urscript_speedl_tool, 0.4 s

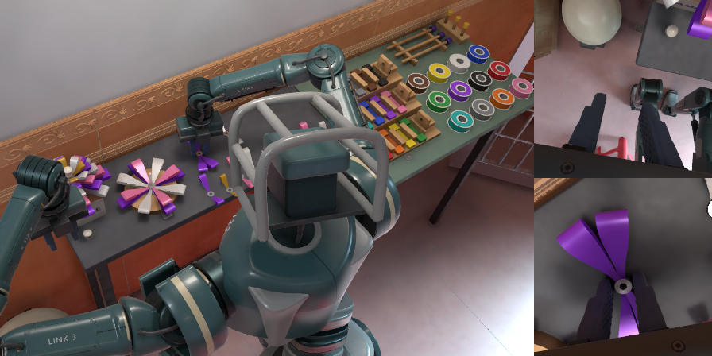R -56 1148 952, 0 100 0, 94 0 33, 22. L -299 994 575, 0 100 1, 82 0 57, 35. Base. Camera 1943, 9 79 60, 99 -11 0

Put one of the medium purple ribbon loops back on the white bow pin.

speedl(in_tool([0.000, 0.000, 0.001, 0.00, 0.00, 0.00]), a=5) # right
rq_move(221) # right
speedl(in_tool([0.000, 0.000, 0.000, 0.00, 0.00, 0.00]), a=5) # left
rq_move(175) # left
set_base([0.000, 0.000, 0.000])
